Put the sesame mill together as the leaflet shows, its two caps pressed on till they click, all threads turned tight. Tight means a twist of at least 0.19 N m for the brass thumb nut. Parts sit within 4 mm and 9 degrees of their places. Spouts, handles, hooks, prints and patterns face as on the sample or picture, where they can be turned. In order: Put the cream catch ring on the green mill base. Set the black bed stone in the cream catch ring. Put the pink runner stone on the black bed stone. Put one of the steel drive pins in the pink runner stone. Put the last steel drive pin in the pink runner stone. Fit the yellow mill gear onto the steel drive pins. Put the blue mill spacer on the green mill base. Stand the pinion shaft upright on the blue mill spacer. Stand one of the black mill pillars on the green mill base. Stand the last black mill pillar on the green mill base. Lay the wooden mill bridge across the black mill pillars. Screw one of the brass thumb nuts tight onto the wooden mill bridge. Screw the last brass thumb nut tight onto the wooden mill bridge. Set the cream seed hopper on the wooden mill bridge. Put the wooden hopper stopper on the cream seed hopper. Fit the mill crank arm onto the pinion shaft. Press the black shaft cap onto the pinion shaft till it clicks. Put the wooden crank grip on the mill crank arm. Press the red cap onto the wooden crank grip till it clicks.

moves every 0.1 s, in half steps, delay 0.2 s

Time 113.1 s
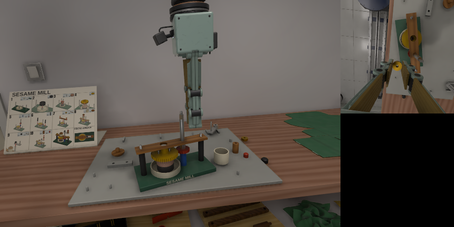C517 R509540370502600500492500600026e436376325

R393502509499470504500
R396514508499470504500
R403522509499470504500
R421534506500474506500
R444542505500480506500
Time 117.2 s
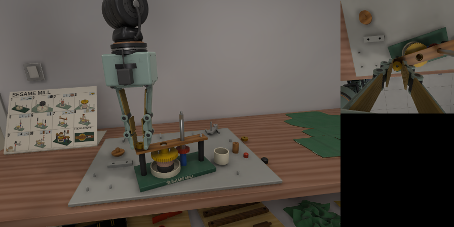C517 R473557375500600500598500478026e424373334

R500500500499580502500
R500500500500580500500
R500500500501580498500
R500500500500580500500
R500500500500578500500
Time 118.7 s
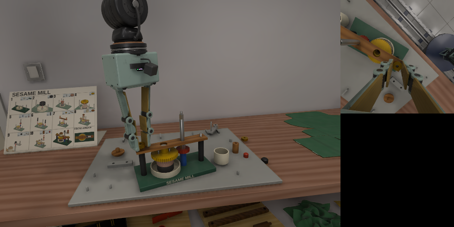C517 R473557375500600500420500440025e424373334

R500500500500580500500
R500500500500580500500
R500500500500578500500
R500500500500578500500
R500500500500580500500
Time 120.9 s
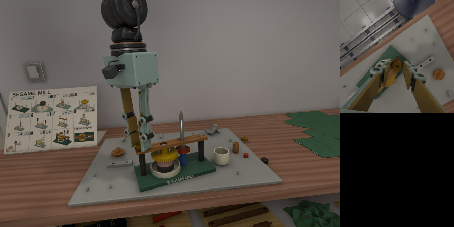C517 R473558375500600500418500557036e424373335

R500500500500420500500
R500500500500420500500
R500500500500422500500
R500500500500422500500
R500500500500420500500
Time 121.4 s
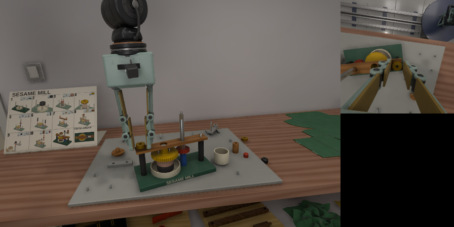C517 R473558375500600500401500485036e424373334

R500500500500420500500
R500500500500422500500
R500500500500422500500
R500500500500420500500
R500500500500420500500
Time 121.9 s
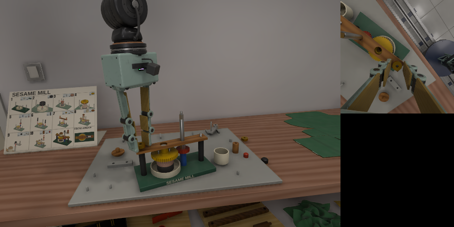C517 R473558375500600500439500421036e424373334

R500500500500422500500
R500500500500422500500
R500500500500420500500
R500500500500420500500
R500500500500422500500
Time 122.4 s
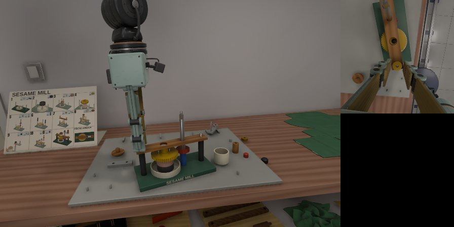C517 R473558375500600500510500400036e424373334

R500500500500422500500
R500500500500420500500
R500500500500420500500
R500500500500420500500
R500500500500422500500
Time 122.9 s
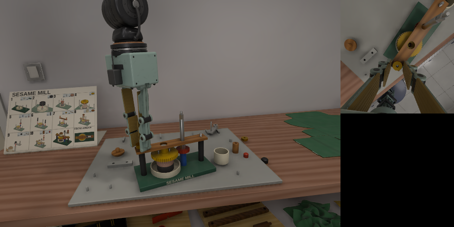C517 R473557375500600500576501435036e425373334

R500500500500422500500
R500500500500420500500
R500500500500420500500
R500500500500422500500
R500500500501422498500
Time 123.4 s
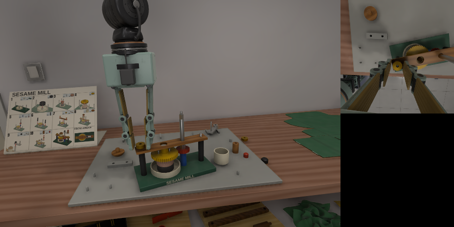C517 R473557375499600500600501506036e425373335

R500500500501420498500
R500500500500420500500
R500500500500422500500
R500500500500422500500
R500500500500420500500
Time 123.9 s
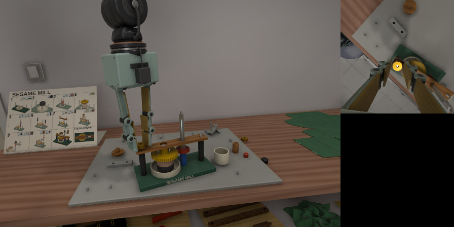C517 R473557375500600500568500573036e424373335

R500500500500420500500
R500500500500422500500
R500500500500422500500
R500502500500420500500
R500500500500426500500
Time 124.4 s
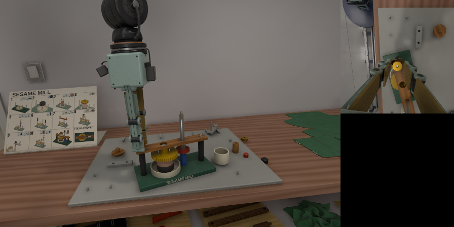C517 R473557375500600500499500600036e424373335

R500500500500456500500
R500500500500486500500
R500500500500498500500
R500500500500500500487
hold
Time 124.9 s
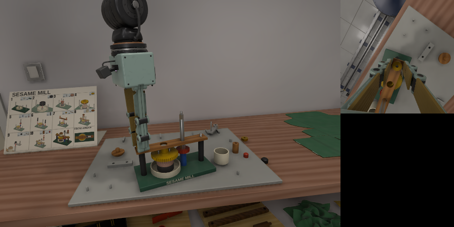C517 R473558375500600500450500587036e424373335

hold
hold
hold
hold
hold
hold
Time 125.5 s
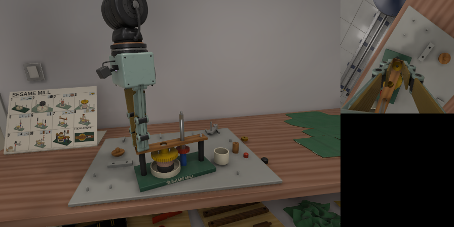C517 R473558375500600500450500587027e424373335

R500500500500506500495
R500500500500534500500
R500500500500564500500
R500500500500578500500
R500500500500580500500
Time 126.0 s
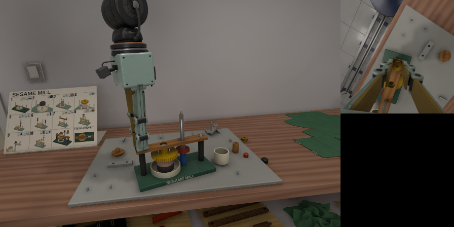C517 R473558375500600500460500592026e424373335

R500500500500578500500
R500500500500580500500
R500500500500580500500
R500500500500578500500
R500500500500578500500
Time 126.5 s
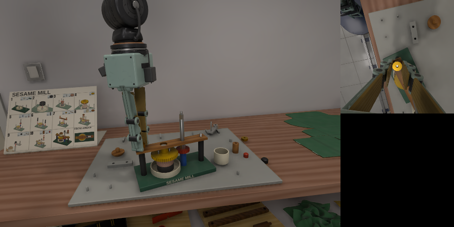C517 R473558375500600500534500594026e425373335

R500500500500580500500
R500500500500580500500
R500500500500580500500
R500498500500580500500
R500500500500578500500
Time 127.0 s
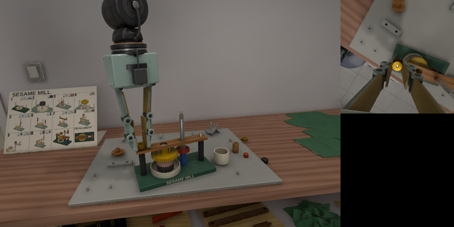C517 R473558375500600500589500545026e425373335

R500500500500578500500
R500500500500580500500
R500498500500580500500
R500498500500578500500
R500498500500578500500
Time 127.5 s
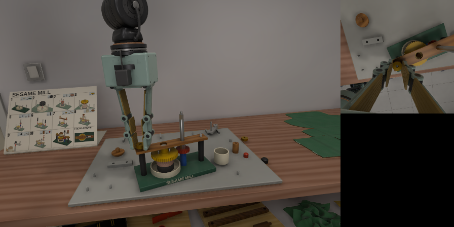C517 R473558375500600500596500470026e425373335

R500498500500580500500
R500498500500580500500
R500498500500580500500
R500498500500580500500
R500498500500578500500
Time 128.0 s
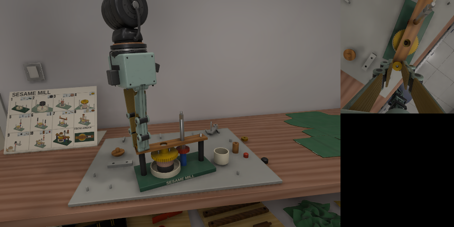C517 R473558375500600500549500413026e425373335

R500498500500578500500
R500498500500580500500
R500498500500580500500
R500498500500580500500
R500498500500580500500
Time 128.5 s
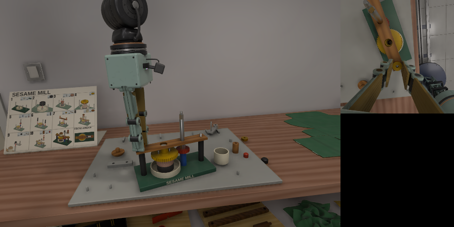C517 R473558375500600500475500403026e425373335

R500498500500578500500
R500498500500578500500
R500498500500580500500
R500498500500580500500
R500498500500570500500
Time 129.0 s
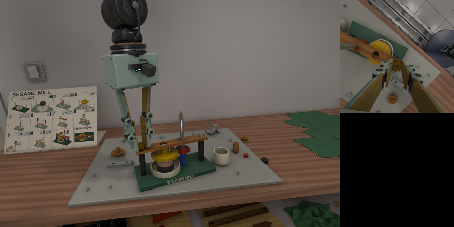C517 R473558375500600500415500447026e425373335

R500498500500538500500
R500498500500510500500
hold
hold
hold
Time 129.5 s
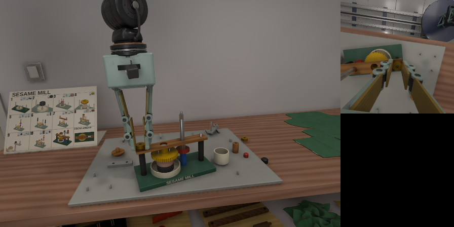C517 R473558375500600500400500492026e425373335

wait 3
R500498500500534500500
R500498500500568500500
R500498500500580500500
R500498500500580500500
R500496500500578500500
R500496500500552500500
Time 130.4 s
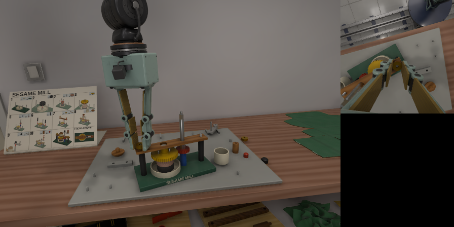C517 R473558375500600500408500540026e425373335

hold
R500496500500502500500
hold
R500496500500500500510
hold
hold
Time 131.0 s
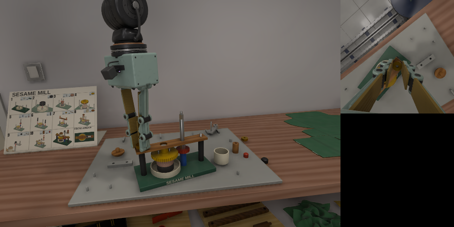C517 R473558375500600500424500566026e425373335

hold
R500500500500498500500
R500502500500474500500
R498502499500442500500
R500500500500424500500
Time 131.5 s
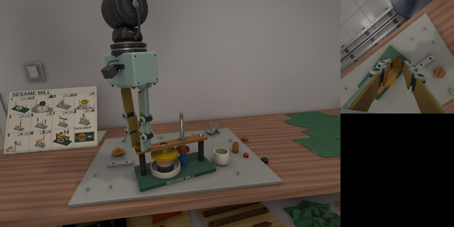C517 R473557375500600500423500563037e424373335

R500500500500420500500
R500500500500422500500
R500500500500422500500
R500500500500422500500
R500500500500422500500
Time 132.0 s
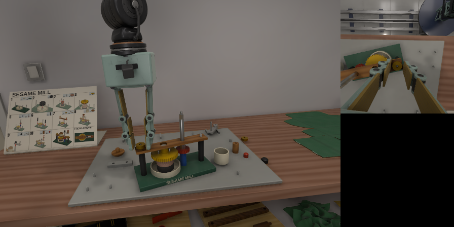C517 R473558375500600500400500497037e424373335

R500500500500420500500
R500500500500420500500
R500500500500422500500
R500500500500422500500
R500500500500422500500
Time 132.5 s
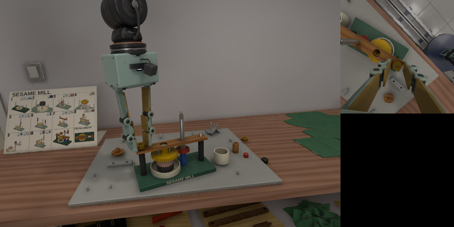C517 R473558375500600500430500429037e424373335

R500500500500422500500
R500500500500422500500
R500500500500422500500
R500500500500422500500
R500500500500422500500
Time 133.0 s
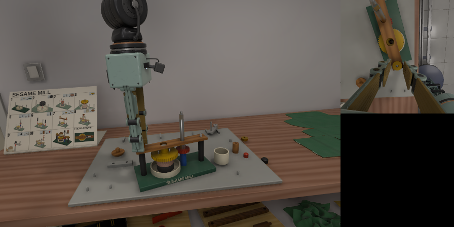C517 R473558375500600500497500400037e424373334

R500500500500422500500
R500500500500420500500
R500500500500420500500
R500500500500422500500
R500500500500422500500
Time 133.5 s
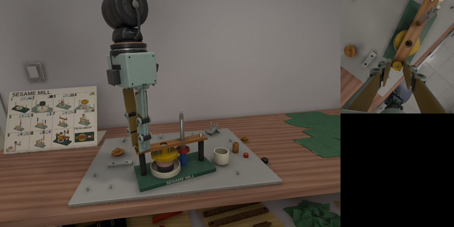C517 R473558375500600500567501426037e425373334

R500500500498422499500
R500500500500420500500
R500500500500418500500
R501500498500418500500
R499500502500420500500
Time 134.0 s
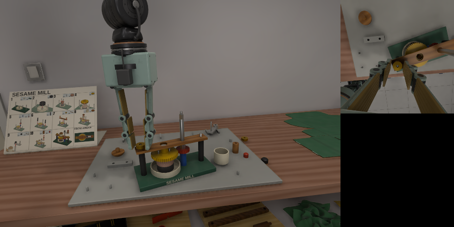C517 R473558375499600500600501492037e425373335

R500500500500420500500
R500500500500420500500
R500500500500420500500
R500500500500422500500
R500500500500422500500
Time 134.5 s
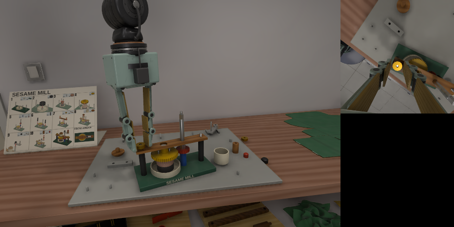C517 R473558375500600500576501564037e425373335

R500500500500422500500
R500500500500422500500
R500500500500422500500
R500500500502442501500
R500500500502476501500
